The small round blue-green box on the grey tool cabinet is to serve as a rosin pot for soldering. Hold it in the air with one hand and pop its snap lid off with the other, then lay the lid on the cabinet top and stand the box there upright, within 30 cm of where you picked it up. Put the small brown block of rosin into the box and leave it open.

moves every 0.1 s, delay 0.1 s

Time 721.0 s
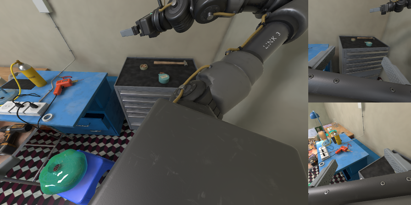C550 R475533382420529553552490585110e593508340 L409561271540507592591509460110e382594157

hold
R504506502 L501503505
R510515506499499498500 L502508514500499499500
R518527512497499497500 L504515525500498499500
R526538518496498496500 L505521535500498499500
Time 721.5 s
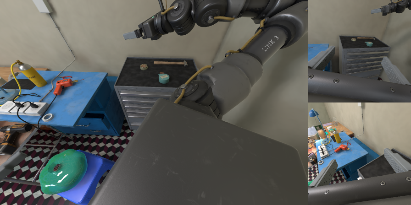C550 R481541386421533551551490585110e597515341 L410566278538506592592508461110e383597163

R530543520495498496500 L506525541500497499500
R531545519495498495500 L506526542501497498500
R531546519496498495500 L506526541501497498500
R530545518496498495500 L505526540500497498497
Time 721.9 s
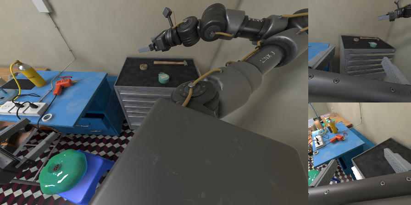C550 R494560394421541546547492588110e605529337 L413577296535505594593506465110e388606177

R530545519495498495500 L506526541500497498500
R531546520495498494500 L506526542500496499500
R531546519495498495500 L506526541500496499500
R531545518496498495500 L505525540500497498500
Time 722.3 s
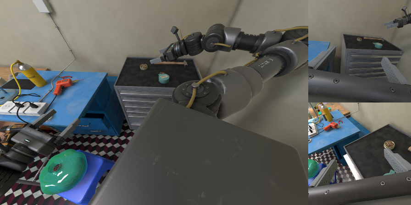C550 R505577401423548541544495590110e608535333 L415587312531504595595504468107e395613191

R531544519496498495500 L505525540501497498500
R530544519495498495500 L505526541501497498500
R531545519495498495500 L505526542500497498497
R531545519496498495500 L505525542500497498500
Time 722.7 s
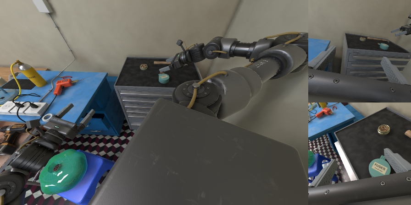C550 R518596409425556535541498591110e607538336 L418597329528502596596501472107e403617204

R527539516496498495500 L505522536500497499497
R520529512497499496500 L503517526500497499500
R512517507 L502510515
R505506502 L500504505
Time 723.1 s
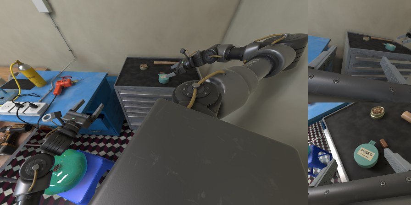C550 R527609414427561531539500592110e605540340 L420605341525502597597500475104e409618213

R501501500500500499500
hold
hold
hold
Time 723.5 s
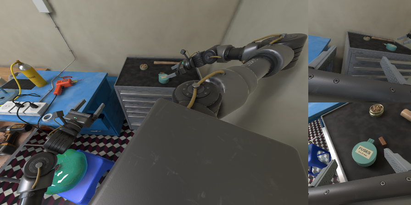C550 R527609415427562531539500592110e605540340 L419605341525502597597500475104e409618213

R495506505
R489513510
R485520513
R486523512e488516518
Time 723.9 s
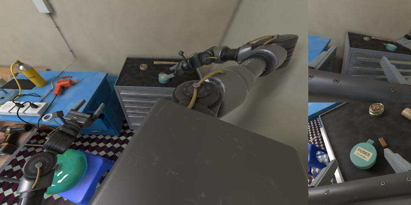C550 R523616419427562530538500592110e602543345 L419605341525502597597500475104e409618213

R490524508e492516513
R493521504
R495520502
R495520502
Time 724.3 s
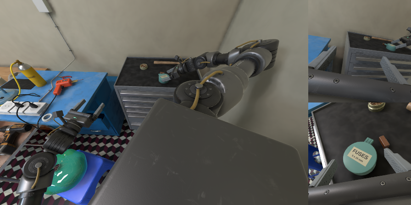C550 R520625421427562530539500592110e598548351 L419605341525502597597500475104e409618213

R497517502
R498512501500500500466
hold
R499501499
